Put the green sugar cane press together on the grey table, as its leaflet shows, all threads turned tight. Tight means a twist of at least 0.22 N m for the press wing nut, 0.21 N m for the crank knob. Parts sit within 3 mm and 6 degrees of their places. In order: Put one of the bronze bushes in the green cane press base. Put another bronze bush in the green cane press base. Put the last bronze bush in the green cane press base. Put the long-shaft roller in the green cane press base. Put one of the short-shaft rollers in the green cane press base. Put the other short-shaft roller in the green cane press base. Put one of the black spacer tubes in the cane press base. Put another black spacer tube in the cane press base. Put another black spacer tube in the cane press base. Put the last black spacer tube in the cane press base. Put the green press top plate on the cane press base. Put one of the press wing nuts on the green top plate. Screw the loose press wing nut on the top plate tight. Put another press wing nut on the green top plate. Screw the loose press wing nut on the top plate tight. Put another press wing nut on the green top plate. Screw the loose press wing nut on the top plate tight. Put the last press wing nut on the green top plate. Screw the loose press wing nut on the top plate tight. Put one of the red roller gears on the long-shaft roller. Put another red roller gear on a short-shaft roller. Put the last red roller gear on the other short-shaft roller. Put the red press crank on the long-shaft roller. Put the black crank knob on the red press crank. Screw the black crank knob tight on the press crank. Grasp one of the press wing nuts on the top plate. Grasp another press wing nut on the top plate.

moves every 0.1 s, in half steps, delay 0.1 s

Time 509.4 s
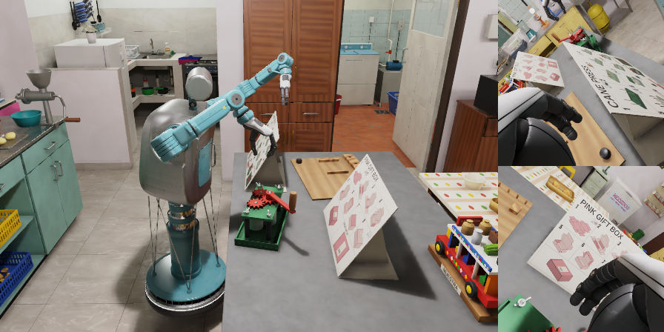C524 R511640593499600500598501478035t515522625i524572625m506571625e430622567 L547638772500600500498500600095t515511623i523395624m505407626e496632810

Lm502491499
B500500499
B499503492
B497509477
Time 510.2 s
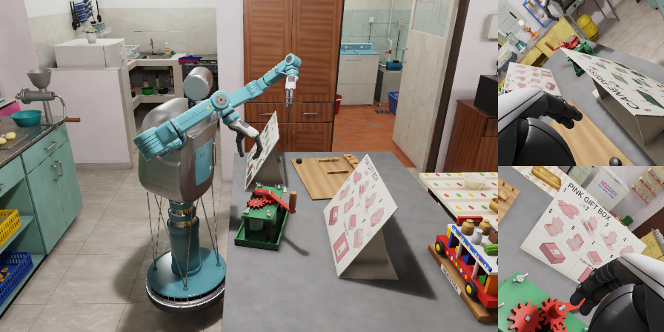C524 R496640589499600500594501465035t515522625i524572625m506571625e414622572 L555638761500600500511500599096t515512623i524394624m507394625e507632806

B493527432
B493526435
B493522442
B495518453
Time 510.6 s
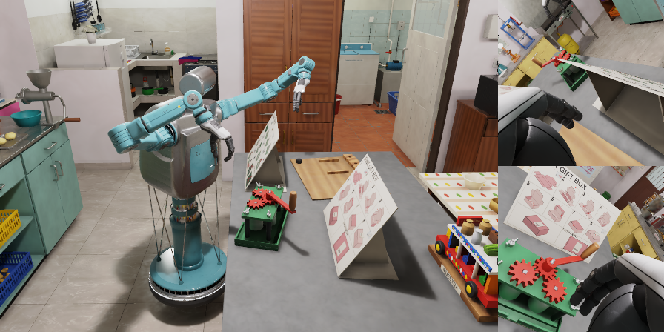C524 R471640586499600500585501447035t515522625i524572625m506571625e388622586 L564638742500600500531500595096t515512623i524394624m507394625e527632797

B497513467
R501500498500500500500 B498507483
hold
hold
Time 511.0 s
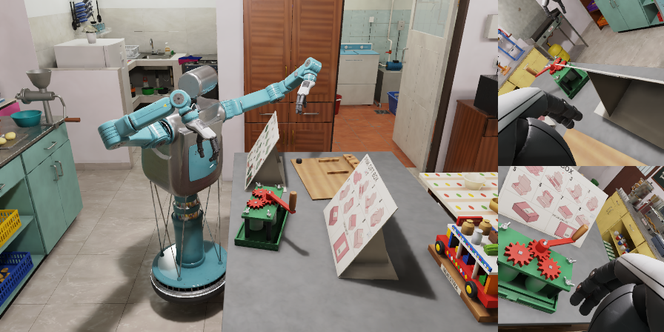C524 R461640587499600500580500440035t515522625i524572625m506571625e375622596 L567638734500600500539500592096t515512623i524394624m507394625e536632790

hold
hold
R501500502
hold
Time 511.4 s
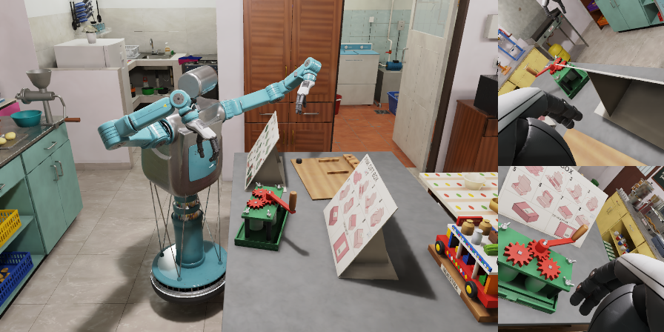C524 R461640586499600500580501440035t515522625i524572625m506571625e375622595 L567638734500600500539500592096t515512623i524394624m507394625e536632790

hold
hold
L500518500
L500538500
L500558500
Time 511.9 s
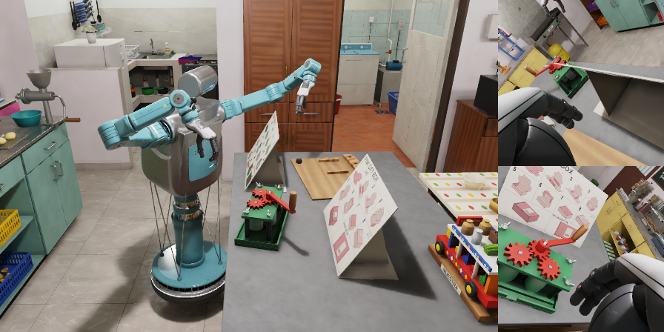C524 R461640586499600500580501440035t515522625i524572625m506571625e375622596 L567641734500600500539500592096t515512623i524394624m507394625e536633791

L499576498
L499594498
L499604498
L498610501500502500500
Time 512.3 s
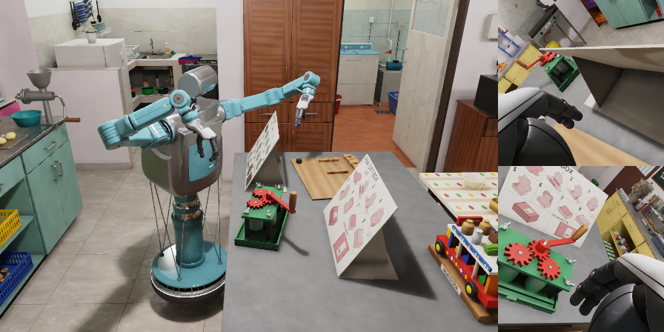C524 R461640586499600500580501440035t515522625i524572625m506571625e375622596 L567659734500600500539500592096t515512623i524394624m507394625e534640797

L498610501
L499608498
L499604498e488516518
L500590500
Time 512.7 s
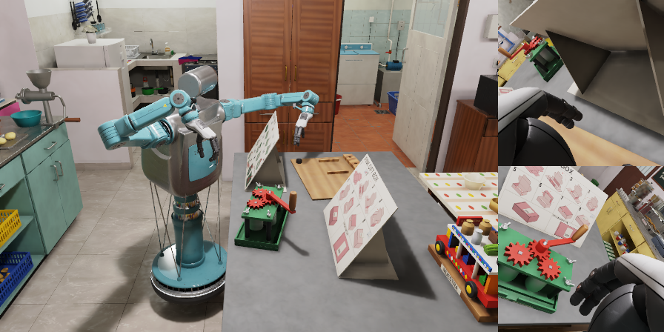C524 R461640586499600500580501440035t515522625i524572625m506571625e375622596 L566682734500600500540500592096t515512623i524394624m507394625e531647803

L500570500500500500500t500498501i500506501m500503500
L498548499t500492501i500512501m500509500
L500530500t500489501i500515501m500513500
L500514500t500487501i500512500m500512500
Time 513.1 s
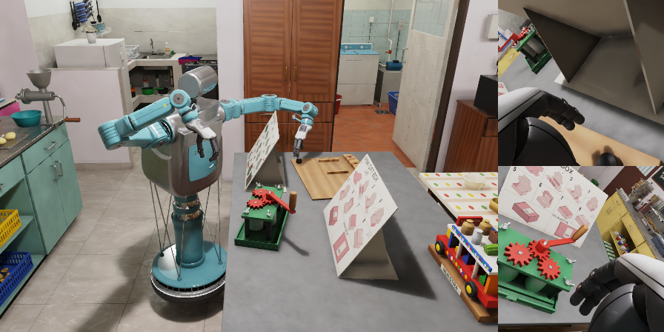C524 R461640586499600500580501440035t515522625i524572625m506571625e375622596 L566696733500600500540500592093t515509624i524404625m507399625e530650804

Lt500490501i500512500m500512500
Lt500494499i500511500m500512500
Lt500497498i500510500m500512500
Lt500493499i500505500m500510500
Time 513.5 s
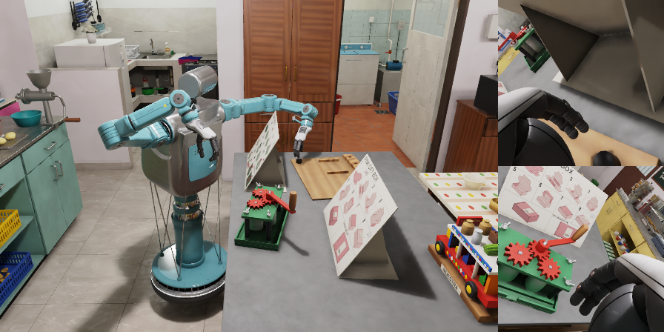C524 R461640586499600500580501440035t515522625i524572625m506571625e375622596 L566697734500600500540500592065t515496625i524418626m507415625e530650804

Lt500489500i500503500m500505500
Lt500499500m500501500
L500498500t500496500i500504500m500503500
Lt500499500i500501500m500501500
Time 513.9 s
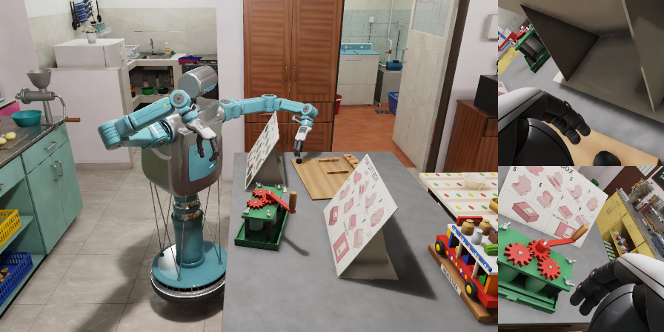C524 R461640586499600500580501440035t515522625i524572625m506571625e375622596 L566697734500600500540500592053t515490625i524422626m506421625e530650804

Lt500495500
Lt500499500
Lt500495500i500502500m500502500
L501510498t500499500i500499500m500500501
L501526496t500495500i500502500m500502500
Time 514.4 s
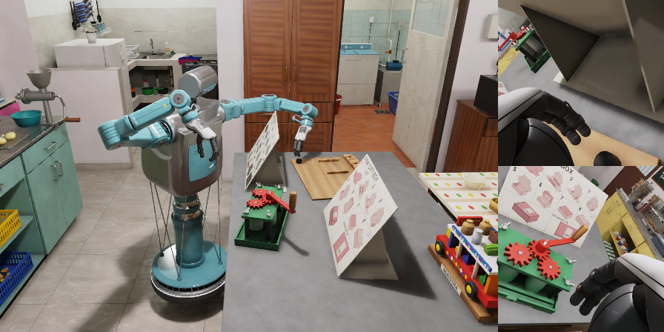C524 R461640586499600500580501440035t515522625i524572625m506571625e375622596 L566697734500600500540500592048t515486625i524424626m506423625e530650804

L501538496t500499500i500498500m500499500
L499538498
L499532498
L500522500
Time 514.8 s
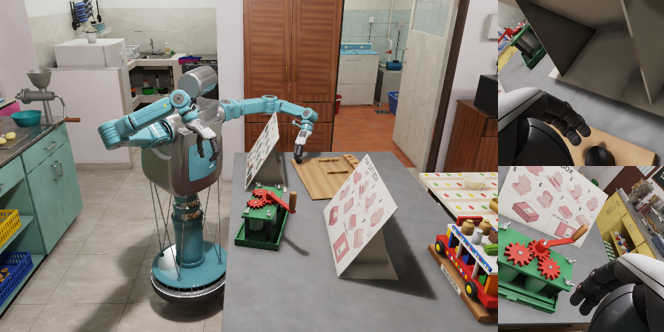C524 R461640586499600500580501440035t515522625i524572625m506571625e375622596 L566704733500600500540500592045t515483625i524423626m506423625e530652803

L500514500
hold
L500502500
Lt500497500i500503500m500503500
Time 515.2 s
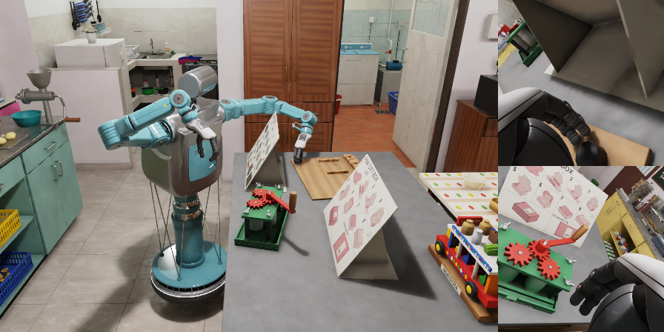C524 R461640586499600500580501440035t515522625i524572625m506571625e375622596 L566707733500600500540500592046t515484625i524423626m506423625e530652803

Lt500495500i500505500m500505500
Li500505500m500505500
Lt500495500i500505500m500505500
Lt500496500i500505500m500505500
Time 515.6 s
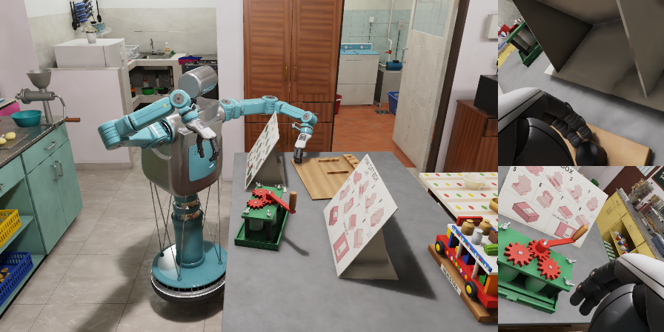C524 R461640586499600500580501440035t515522625i524572625m506571625e375622596 L566707733500600500540500592037t515480625i524427626m506427625e530652803

Lt500496500i500505500m500505500
Lt500495500i500506500m500505500
Lt500495500i500506500m500505500
Lt499500500i500506500m500505500
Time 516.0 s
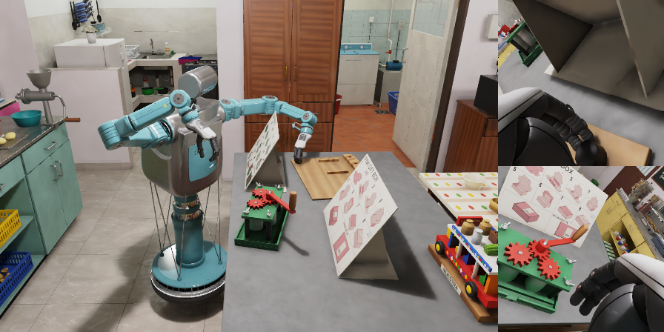C524 R461640586499600500580501440035t515522625i524572625m506571625e375622596 L566707733500600500540500592027t516475625i524433626m506433626e530652803

Lt500496499i500502499m500502499
Lt500489497i499503498m500503498
Lt501481495i499505498m500505497
Li499506498
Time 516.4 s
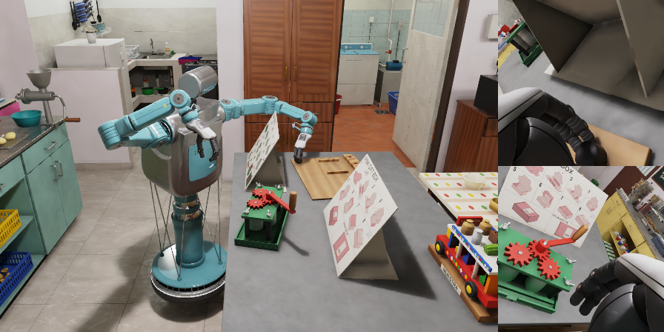C524 R461640586499600500580501440035t515522625i524572625m506571625e375622596 L566707733500600500540500592025t515474624i524435625m506434625e530652803

L500496500i499508498m499508497
L500488500t501486496
L500480500
L500474500
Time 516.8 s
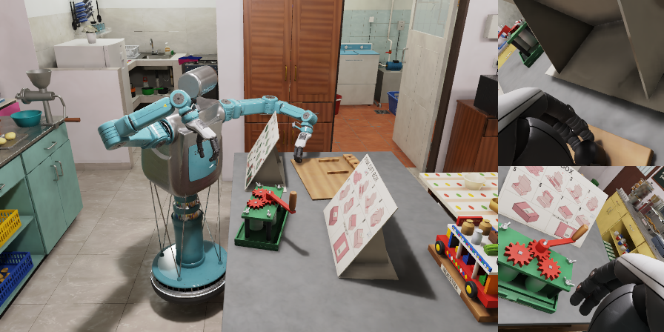C524 R461640586499600500580501440035t515522625i524572625m506571625e375622596 L566706733500600500540500592023t515473624i524435625m506434625e530652803

L500468500
L500466500
L499472498
L500482500
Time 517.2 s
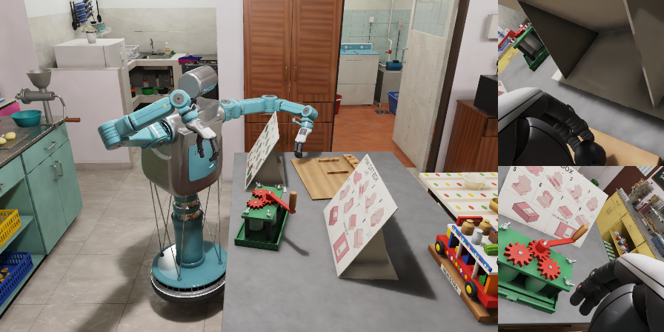C524 R461640586499600500580501440035t515522625i524572625m506571625e375622596 L566699733500600500540500592023t515473624i524435625m506434625e530651804

L500492500
hold
hold
L500482500
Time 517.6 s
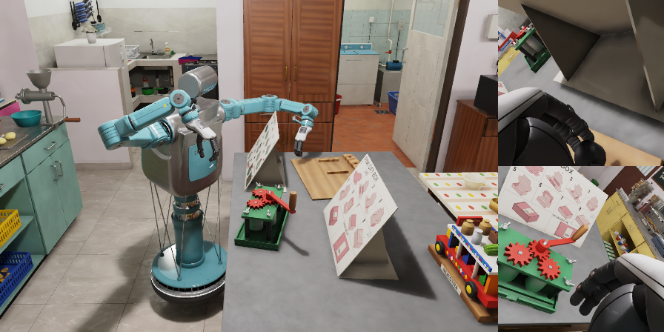C524 R461640586499600500580501440035t515522625i524572625m506571625e375622596 L566697733500600500540500592023t515473624i524435625m506434625e530650804

L500462500
L499442498
L496430495500496500500
L486418481500478500500e497476505
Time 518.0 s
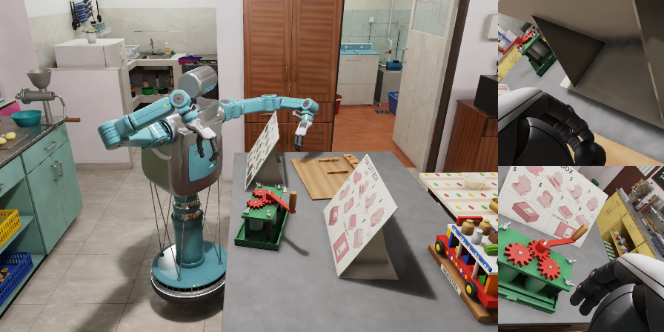C524 R461640586499600500580501440035t515522625i524572625m506571625e375622596 L566688732500600500539500592023t515473624i524435625m506434625e530649803

L475414470500462500500
L468418461500452500500
L465428458500448500500
L465430456498446499500
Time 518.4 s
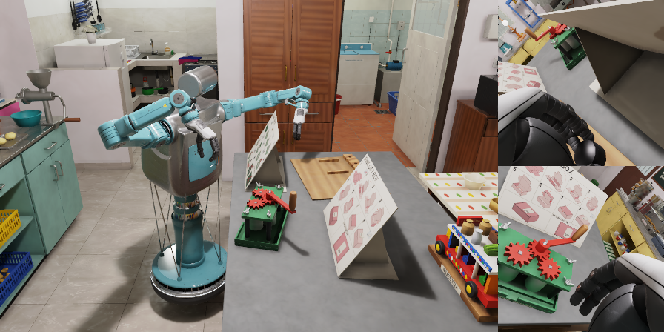C524 R461640586499600500580501440035t515522625i524572625m506571625e375622596 L561670726500600501512499599023t515473624i524435625m506434625e529645805

L465428456498446499500
L465428456498446501500
L465430456498446501500
L465432458498446501500
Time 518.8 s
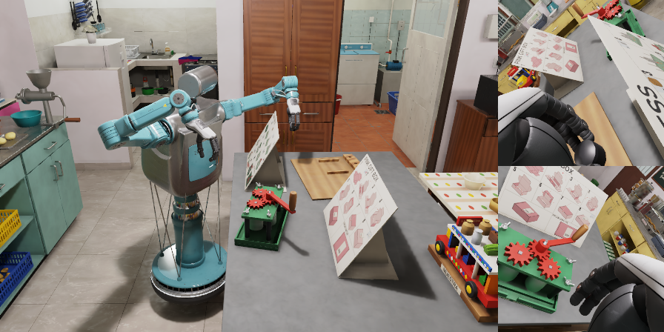C524 R461640586499600500580501440035t515522625i524572625m506571625e375622596 L553655716501600500472500596023t515473624i524435625m506434625e531641802

L466432460498448499500e519450447
L471442464499456498500
L477454471500466500500
L486470481500476500500
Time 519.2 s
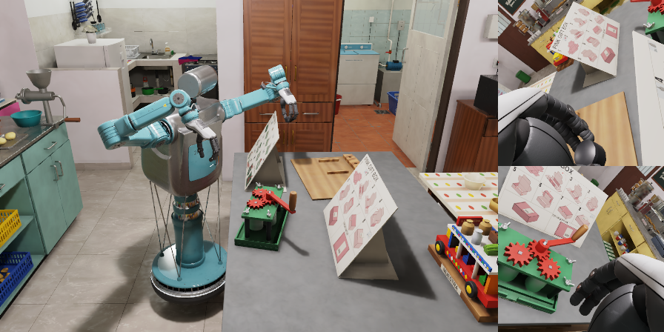C524 R461640586499600500580500440035t515522625i524572625m506571625e375622596 L547641708503600500441502580023t515473624i524435625m506434625e535631792

L490482488500484500500
L495492495
hold
hold
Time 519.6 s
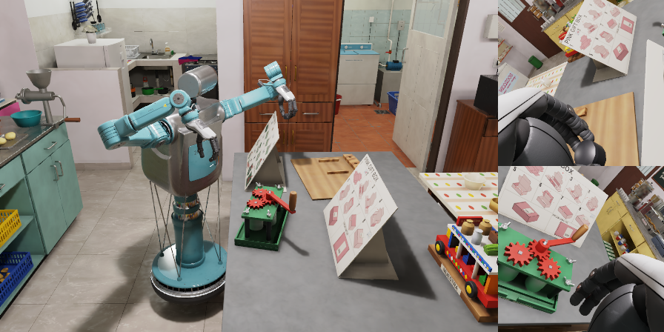C524 R461640586499600500580501440035t515522625i524572625m506571625e375622596 L545638706502600500433501574023t515473624i524435625m506434625e536627786

L500498500
R498492501e503502497 L498492501
R498478501e509500493 L498480501e504494491
R498466501e511490495 L498466501e505488486
R499456502e513482496 L498456501e502480485
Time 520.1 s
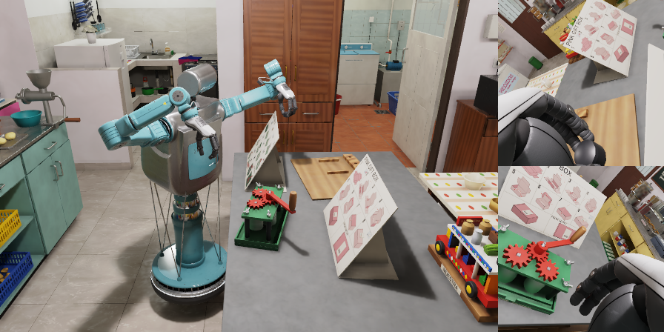C524 R460637586500600500580500440035t515522625i524572625m506571625e376622595 L545635706502600500433501574023t515473624i524435625m506434625e536626785

R499452502e514478498 L499452502e502474485
R501456502e510474499 L500456500e499474488
R500462500e504472501 L500462500499500498500e496472493
R500462500499500498500e502470501 L500462500e495468495
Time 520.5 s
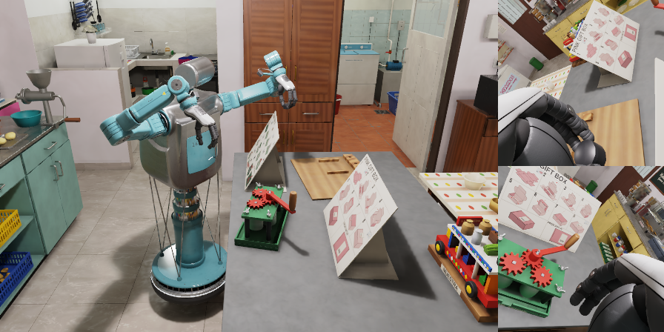C524 R460627587500600500580500440035t515522625i524572625m506571625e379617595 L544625706503600500433502574023t515473624i524435625m506434625e536621782

R500458500e505468503 L500456500e495464495
R500462500e507472502 L500462500e496468495
R500468500e507474502 L500468500e498472494
R502468499e507474502 L502468499e498472494
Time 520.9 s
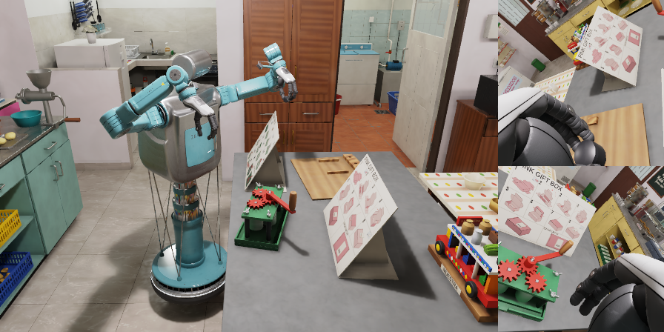C524 R460618587500600500580500440035t515522625i524572625m506571625e380611595 L544616706503600500433502574023t515473624i524435625m506434625e535614781

R500466500e507474502 L500468500e498472494
R500468500e507474502 L500468500e499472496
R499468498e507472502 L500468500e496472495
R501468498e507474502 L501466498e498472494
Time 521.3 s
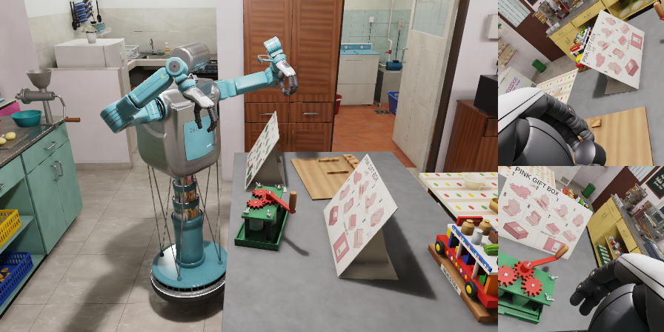C524 R460611587500600500580500440035t515522625i524572625m506571625e381605595 L544609706503600500433502574023t515473624i524435625m506434625e535608780

R502470499e509476502 L501468498e498474492
R502472499e511478501 L500472500501500502500e498478492
R500472500501500502500e512480499 L500474500e500478492
R500474500e508480500 L502474499e496478495
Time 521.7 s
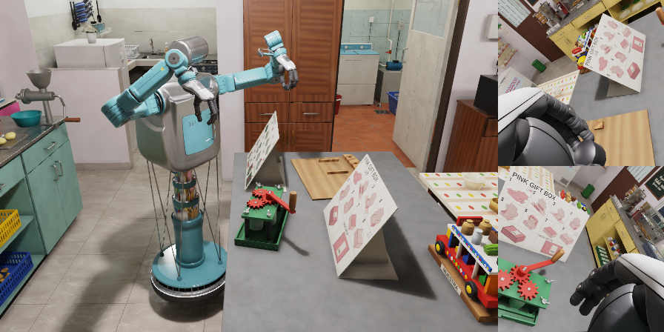C524 R461605587500600500580500440035t515522625i524572625m506571625e383600596 L545602706502600500433501574023t515473624i524435625m506434625e534603779

R502484499e508490500 L502484499e498488494
Re508504500 Le500500492
R501502498
hold
